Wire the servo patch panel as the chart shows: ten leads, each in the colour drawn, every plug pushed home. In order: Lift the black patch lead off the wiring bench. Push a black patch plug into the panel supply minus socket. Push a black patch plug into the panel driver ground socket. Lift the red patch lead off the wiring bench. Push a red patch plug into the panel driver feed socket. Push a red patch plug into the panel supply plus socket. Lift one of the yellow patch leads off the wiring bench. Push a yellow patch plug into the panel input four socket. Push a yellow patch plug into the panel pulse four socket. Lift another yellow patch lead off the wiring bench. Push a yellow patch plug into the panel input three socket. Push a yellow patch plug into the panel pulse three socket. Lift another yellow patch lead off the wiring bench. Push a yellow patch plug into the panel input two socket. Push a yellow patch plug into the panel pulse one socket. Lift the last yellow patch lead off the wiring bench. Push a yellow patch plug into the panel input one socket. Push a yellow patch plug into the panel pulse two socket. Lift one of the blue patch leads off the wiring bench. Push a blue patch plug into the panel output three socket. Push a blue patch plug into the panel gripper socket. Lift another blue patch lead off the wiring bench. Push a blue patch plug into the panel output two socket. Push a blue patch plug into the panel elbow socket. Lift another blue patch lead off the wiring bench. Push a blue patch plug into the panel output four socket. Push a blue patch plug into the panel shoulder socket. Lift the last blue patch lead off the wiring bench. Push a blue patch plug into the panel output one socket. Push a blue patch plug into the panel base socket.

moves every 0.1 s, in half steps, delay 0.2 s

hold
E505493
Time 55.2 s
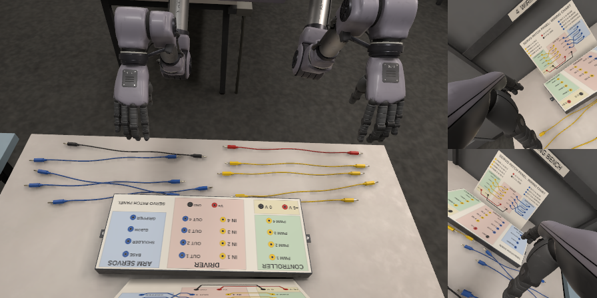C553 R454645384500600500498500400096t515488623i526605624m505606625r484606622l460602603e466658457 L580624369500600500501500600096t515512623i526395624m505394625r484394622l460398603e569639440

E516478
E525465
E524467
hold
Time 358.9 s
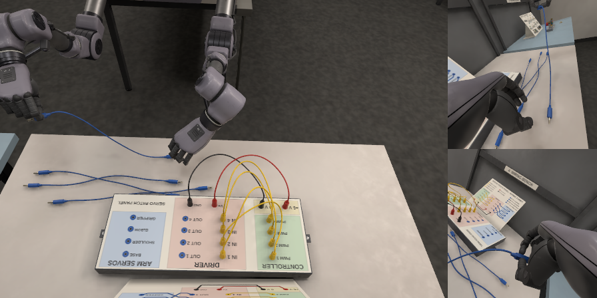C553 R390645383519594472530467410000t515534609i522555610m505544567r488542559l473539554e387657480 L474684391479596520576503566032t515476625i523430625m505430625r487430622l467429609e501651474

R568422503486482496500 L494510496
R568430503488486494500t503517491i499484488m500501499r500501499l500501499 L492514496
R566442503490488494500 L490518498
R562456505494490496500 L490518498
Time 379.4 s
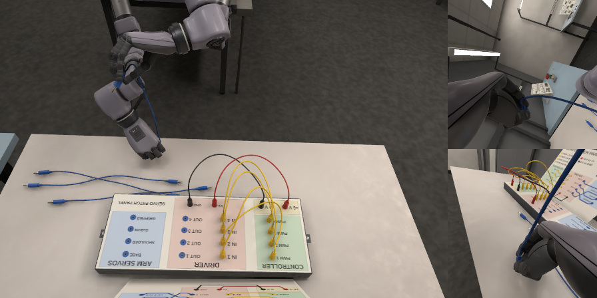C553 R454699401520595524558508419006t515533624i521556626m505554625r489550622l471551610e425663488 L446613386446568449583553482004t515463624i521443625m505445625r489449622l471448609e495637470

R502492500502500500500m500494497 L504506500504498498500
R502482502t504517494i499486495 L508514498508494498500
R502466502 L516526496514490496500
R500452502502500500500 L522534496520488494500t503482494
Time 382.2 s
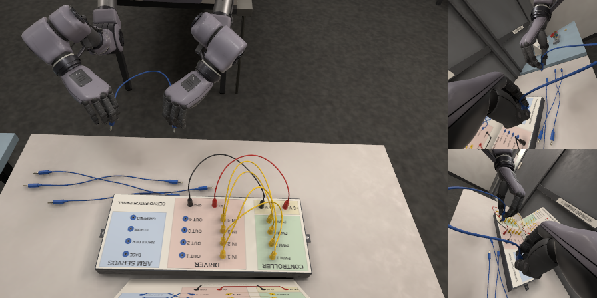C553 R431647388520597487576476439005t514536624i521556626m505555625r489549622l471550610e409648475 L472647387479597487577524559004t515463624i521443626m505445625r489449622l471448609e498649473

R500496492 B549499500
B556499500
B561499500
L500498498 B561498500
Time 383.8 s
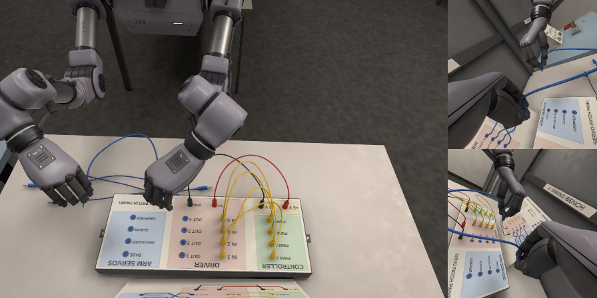C553 R428647331520597487575476439005t515535624i521556626m505555625r489549622l471550610e406648418 L470647331479597487577524559004t514463624i521443625m505445625r489449622l471448609e495649417

hold
hold
hold
R504500504504500498500 L502500494504500500500
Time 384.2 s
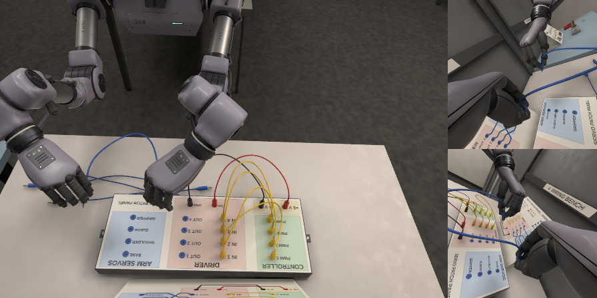C553 R428647331520597487575476439005t515535624i521556626m505555625r489549622l471550610e406648418 L470647330479597487577524559004t515463624i521443625m505445625r489449622l471448609e495649416

R512502508510500496500 L506498486508498498500
R522504514518502492500 L512498476516498498500
R530506520526502490500 L518502472524496498500
R536508526532502488500 L526508476528494498500
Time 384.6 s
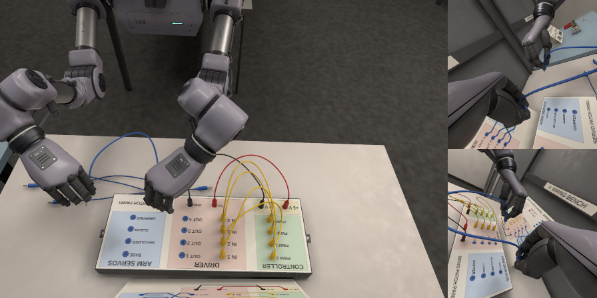C553 R430647333522597492575478437005t515535624i521556626m505555625r489549622l471550610e406648418 L470647328480598491577521561004t515463625i521443625m505445625r489449622l471448609e496646415

R540510528536504488500 L530514484530492498500
R542518528536504490500 L530520492528490498500
R538528524532504492500 L528532498524492500500
R522556514522502494500 L516564504514494500500
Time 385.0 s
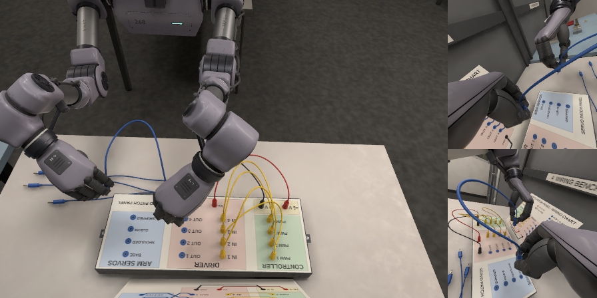C553 R439649339531594514571487431005t515535624i521556626m505555625r489549622l471550610e409646418 L476649325482598512574506567004t515463625i521443625m505445625r489449622l471448609e500628410

R506582504 L504594508
R498602502 L498612516500500500500
R498602502t505522491i498480491m500494497 L500602520
R500594500498500500500 L502588520500500500500
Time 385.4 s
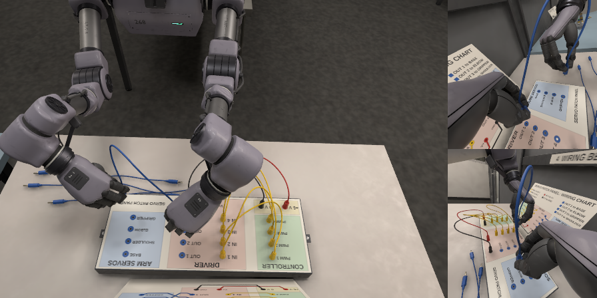C553 R443663342534590526570494429005t515535624i521556626m505555625r489549622l471550610e410650419 L479665326481596520572499570004t515463625i521443625m505445625r489449622l471448609e502629410

R500578500 L500572520t504477491m500502500
R500554500 L498550518
R500536500 L498530514
R500522498 L500518508
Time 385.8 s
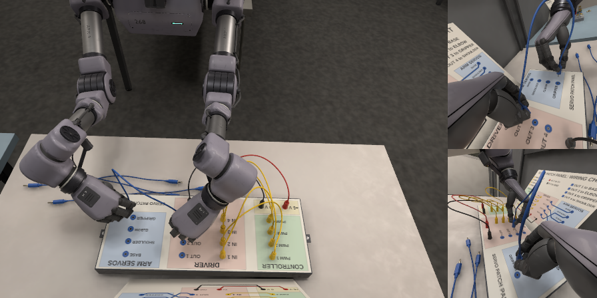C553 R443682342534590526570493429005t515535624i521556626m505554625r489549622l471550610e410658424 L479683331481596520572499570004t515463624i521443625m505445625r489449622l471448609e501646415

R500512498 L500510504
hold
R500500500 L500500500
hold
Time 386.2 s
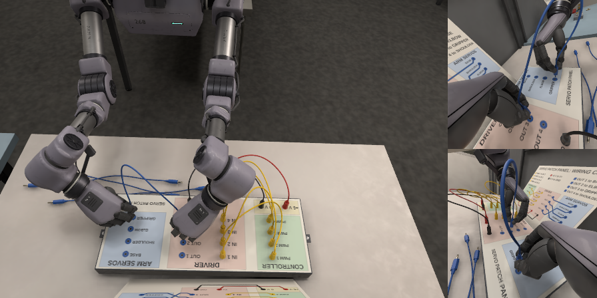C553 R443687342534590526570493429005t515535624i521556626m505554625r489549622l471550610e410659424 L479686332481596520572499570004t515463624i521443625m505445625r489449622l471448609e501651417

hold
hold
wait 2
R498500502
hold
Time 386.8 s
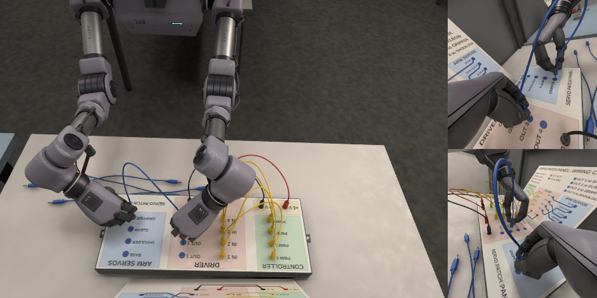C553 R443687342534590526570493429005t515535624i521556626m505554625r489549622l471550610e410660424 L479686332481596520572499570004t515463624i521443625m505445625r489449622l471448609e501651417

hold
hold
R500502498498500498500 L500502500498500492500
R500504498496500496500 L500504500494500484500
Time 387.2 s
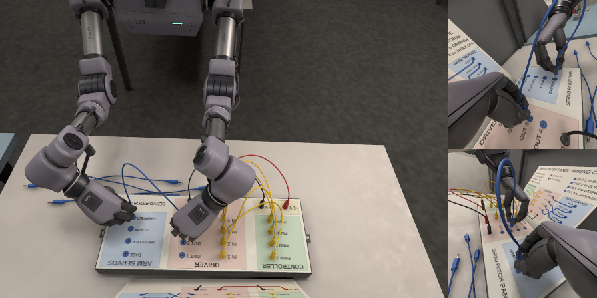C553 R443687342534590526570493429005t515535624i521556626m505554625r489549622l471550610e410660425 L479686332481596520572499570004t515463624i521443625m505445625r489449622l471448609e501651417

R500506500 L498506502
R500506500 L498508502
R502506500 L502508500500500498500
R500508500t505522492i498479490m500495498 L502508500
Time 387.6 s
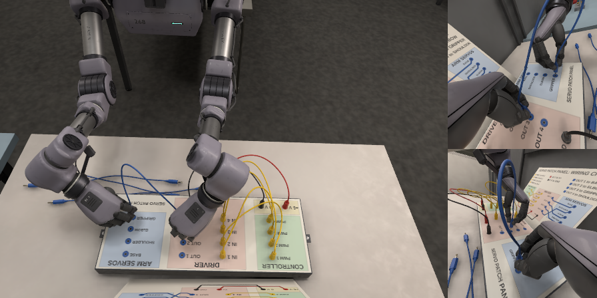C553 R443688342536590524570491429005t515535624i521556626m505554625r489549622l471550610e410661425 L479687332488598517572497570004t515463624i521443625m505445625r489449622l471448609e499653418

R498508500 L498508500
R500506500 L498506500
R500508500 L500504500
R500510502 L502506502
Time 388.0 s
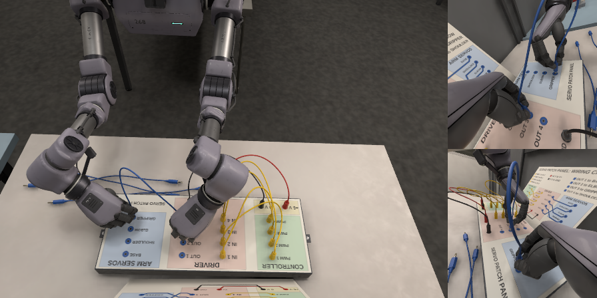C553 R443689342536590524570491429004t515535624i521555626m505553625r489549622l471550610e409661425 L479689332488598518572496570004t515463624i521443625m505445625r489449622l471448609e499653418

hold
hold
hold
R500508504
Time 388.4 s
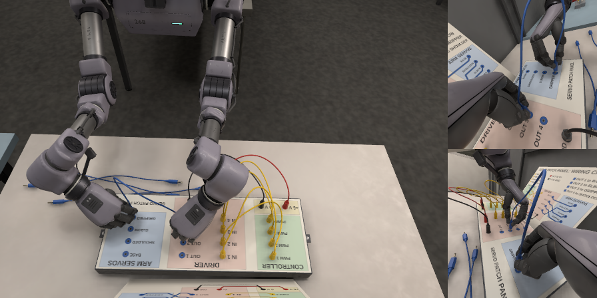C553 R443689342536590524570490429004t516535624i521555626m505553625r489549622l471550610e409661425 L479690332488598517572496570004t515463624i521443625m505445625r489449622l471448609e499654418

R498504504
R498498504
R498494504
R500492502 L500502500
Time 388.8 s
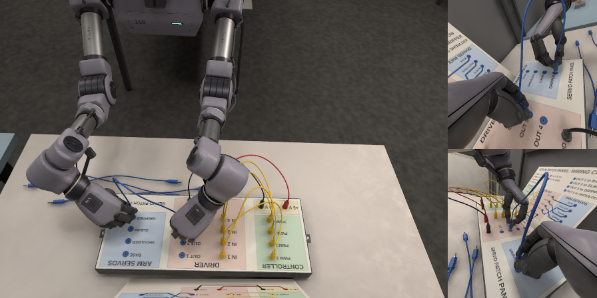C553 R443689342536590524570491429004t516535624i521555626m505553625r489549622l471550610e409661425 L479690332488598517572496570004t515463624i521443625m505445625r489449622l471448609e499654418

R500492500t504522492m500498499 Lt506478490m500503498
R500494500
hold
hold
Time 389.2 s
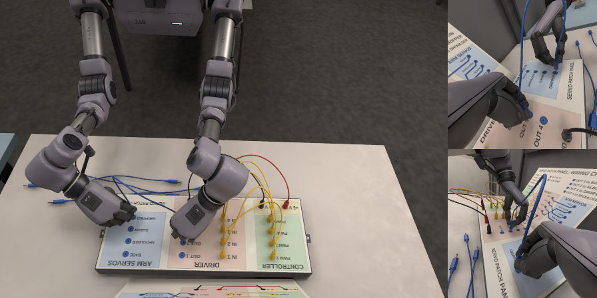C553 R443687342536590524570491429004t515535624i521555626m505553625r489549622l471550610e409661425 L479690332488598517572496570004t515463624i521443625m505445625r489449622l471448609e499654418

hold
hold
hold
hold
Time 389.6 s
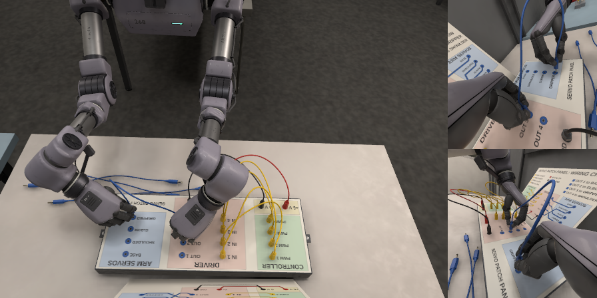C553 R443687342536590524570491429004t515535624i521555626m505553625r489549622l471550610e409661425 L479690332488598517572496570004t516463624i521443625m505445625r489449622l471448609e499654418

hold
R504500500496502510500 Lt504478491
R506498498494502520500
R508502498496500516500
R504506500
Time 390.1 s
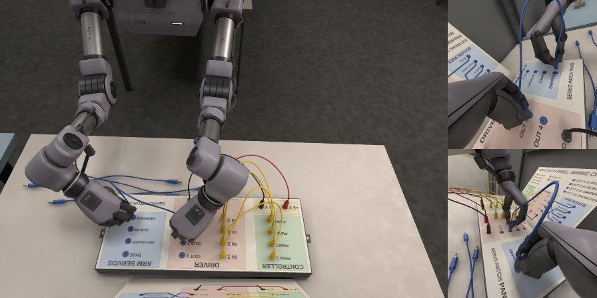C553 R443687342533591523570492429004t515535624i521555626m505553625r489549622l471550610e411661426 L479690332488598517572496570004t515463624i521443625m505445625r489449622l471448609e499654418

R500508500
R500508500
R500506500
R500506502
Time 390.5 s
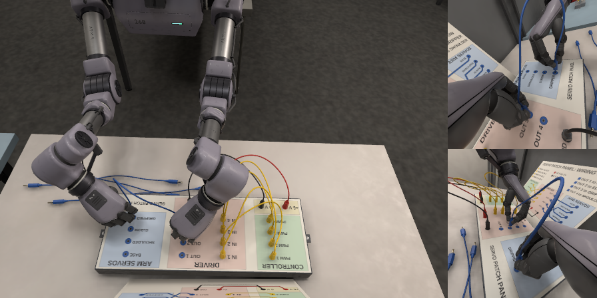C553 R443688342527594521570496429004t515535624i521555626m505553625r489549622l471550610e413661426 L479690332488598517572496570004t515463624i521443625m505445625r489449622l471448609e499654418

R500508502
R500508502
hold
hold
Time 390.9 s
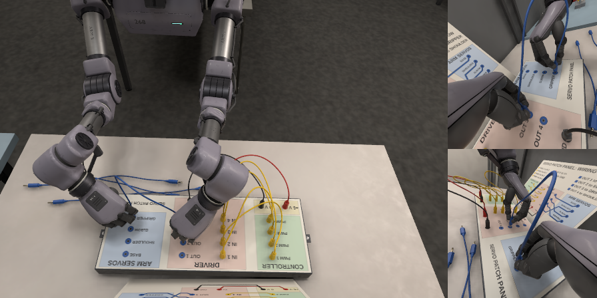C553 R443690342527594521570496429004t515535624i521555626m505553625r489549622l471550610e413661426 L479690332488598517572496570004t515463624i521443625m505445625r489449622l471448609e499654418

hold
hold
R498506502t506526490i498478489 L500502502t505475490i498521490
R498508500t506528488i498477488m500497499 L500504502t506473488i498522489m500504498
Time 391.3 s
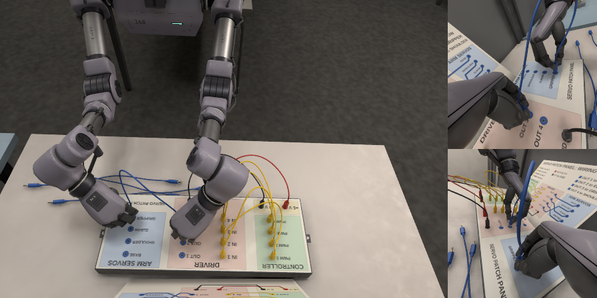C553 R443690342527594521570496429004t515535624i521555626m505553625r489549622l471550610e413661426 L479690332488598517572496570004t515463624i521443625m505445625r489449622l471448609e499654418

R496508500i498476488m500496499 L500506504t506472488i498523489
R496510500 L500508504
R496510502t506528488 L500508504
R496512504 L500510506
